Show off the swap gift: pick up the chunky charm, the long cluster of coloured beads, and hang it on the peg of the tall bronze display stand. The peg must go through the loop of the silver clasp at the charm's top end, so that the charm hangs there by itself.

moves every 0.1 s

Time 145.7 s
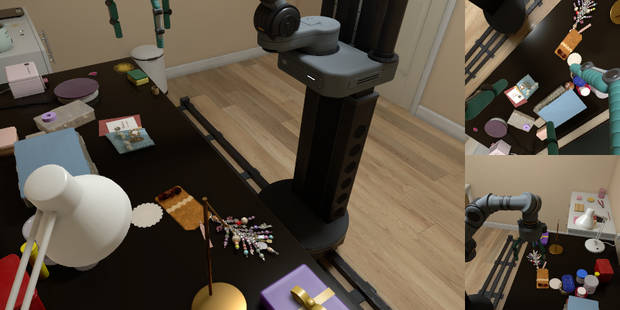C539 R449581469499600500552500414128e499524497

hold
B500502499
B500506497
B500513493
B500520489
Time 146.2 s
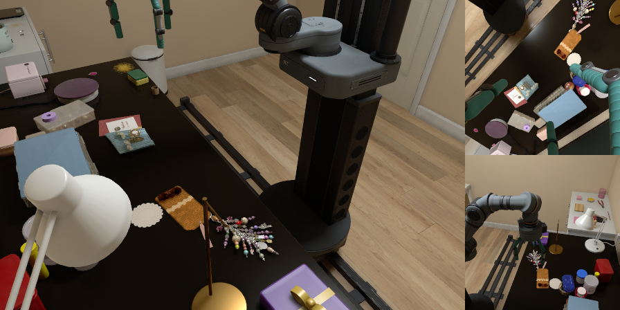C539 R450581468499600499550500414128e500524495

B500527486
B500533483
B499539480
B498544477
B497550475
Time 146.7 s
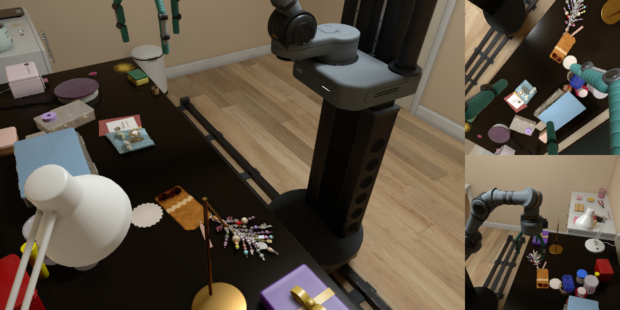C539 R456581460499600499544500410128e507524485

B496554472
B495559470
B493562468
B491565467
B489568465
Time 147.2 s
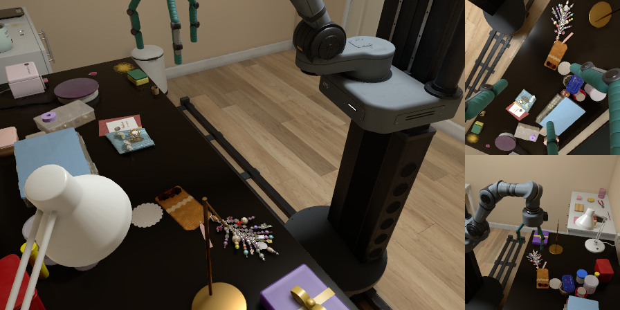C539 R466581447499600499533500406128e519524466

B487570464
B485570464
B482570464
B480570463
B480568464
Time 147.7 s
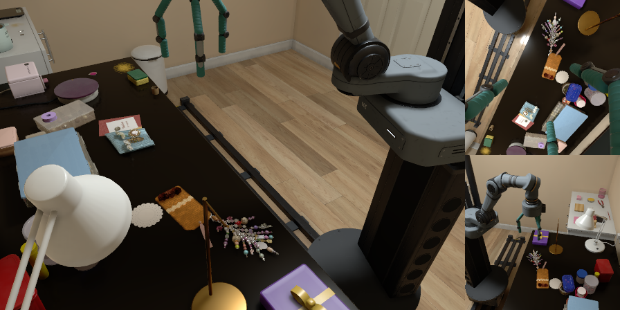C539 R482581433499600500519500402128e536524445

B478566465
B476563466
B476560467
B476556469
B476552471
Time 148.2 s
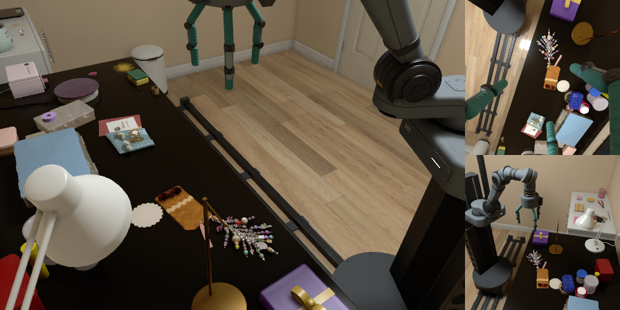C539 R498581421499600500507500400128e553524425

B477547473
B479542475
B480537478
B482531481
B485526484
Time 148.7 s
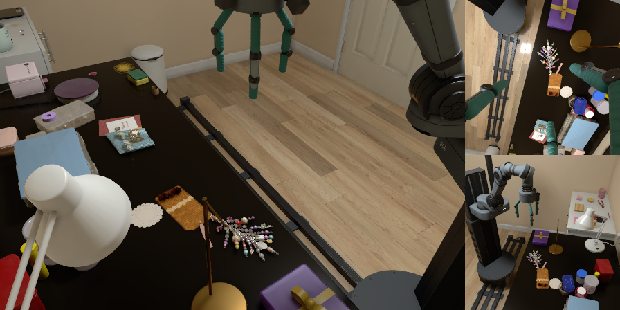C539 R510581413499600500498500400128e566524412

B488520488
B491515491
B494509495
hold
hold
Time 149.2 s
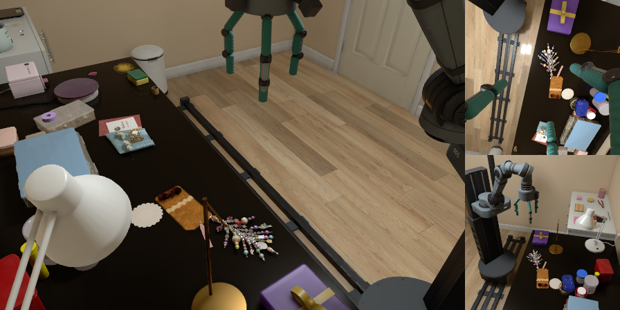C539 R513581411499600500496500400128e570524407

hold
hold
hold
hold
hold
hold
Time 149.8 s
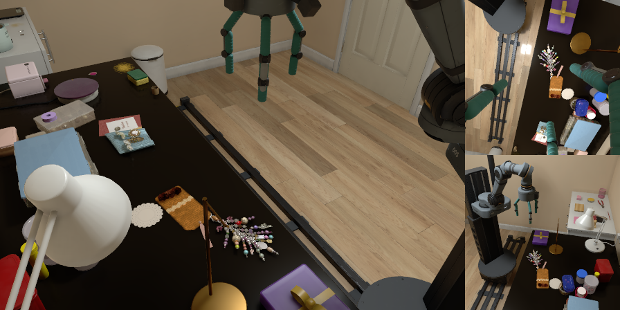C539 R513581411499600500496500400128e570524408

R497506501500496500495
R494512502500492500486
R490519503500488500500
R487526504500483500476
R484534505500478500500
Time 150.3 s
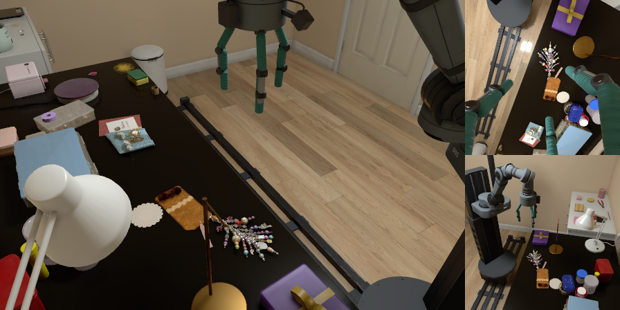C539 R509589412500600500515500401108e567526408

R481541506500475500478
R480545506499474500500
R480547506499474501475
R482548506500473501500
R483550505500473501477
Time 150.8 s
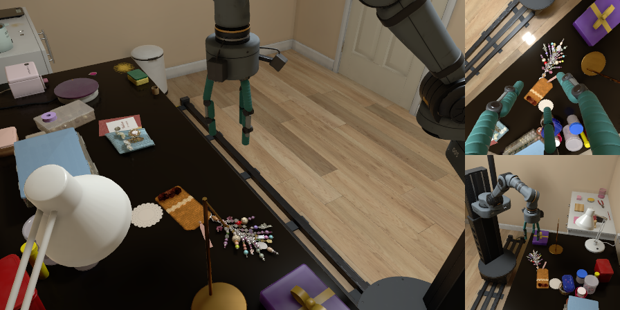C539 R499614415501600500559499419071e557534412

R484552504500473501500
R485553505500473501482
R486554504500473501500
R488555504499473501500
R490557503499473501500
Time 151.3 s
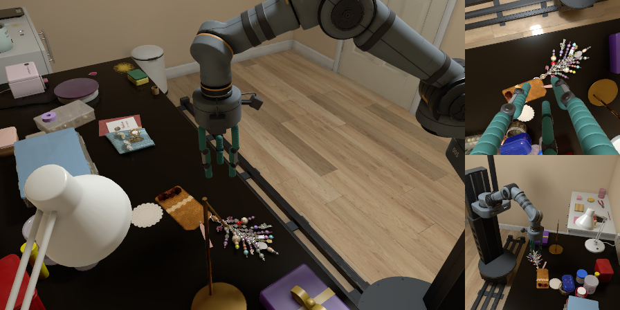C539 R492643417501600500591499459048e546549414

R492557502500475501500
R494551501500481501500
R496542501500487501500
R497532501500493502500
R499522501
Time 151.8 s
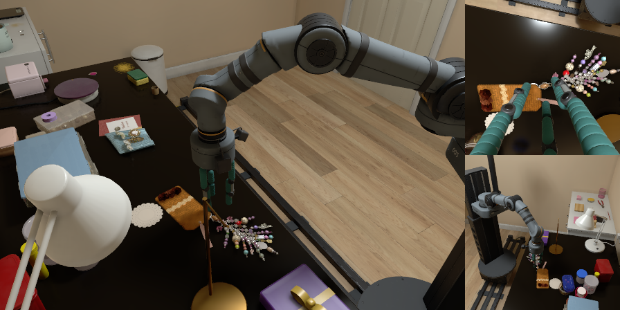C539 R489669418501600500599499489048e539565415

R500512500
hold
hold
hold
R495503502500501500500
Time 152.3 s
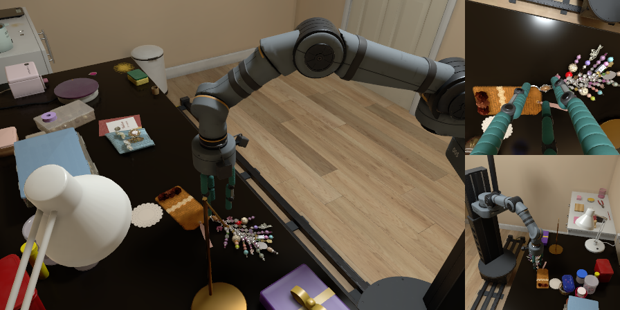C539 R489672418500600500599500489048e539566415

R492505503
R494507502
R498507500
R500509500
R502512499
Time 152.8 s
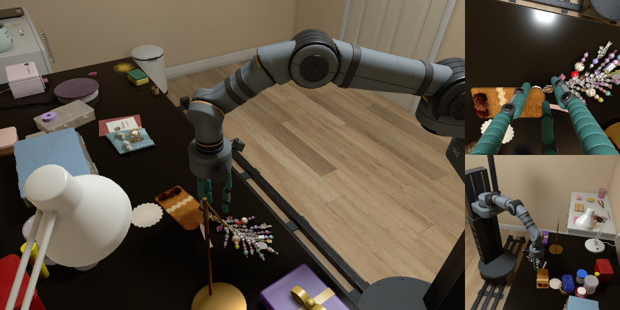C539 R487676419500600500599500488048e537572415

R504511497
R505508496
R505507496
R505507496
R503505497
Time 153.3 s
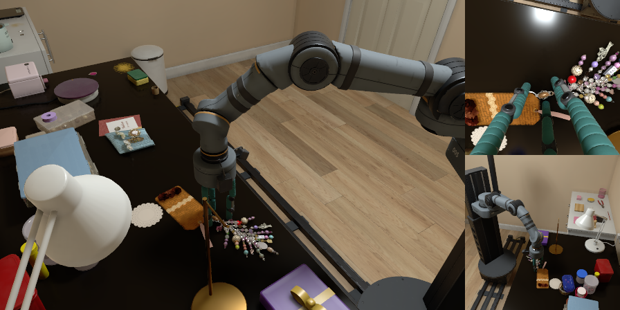C539 R489681417500600500599500488048e537572414

R501503499
R500502499
R498501499500500500486
R497502498
R496502497500500500471
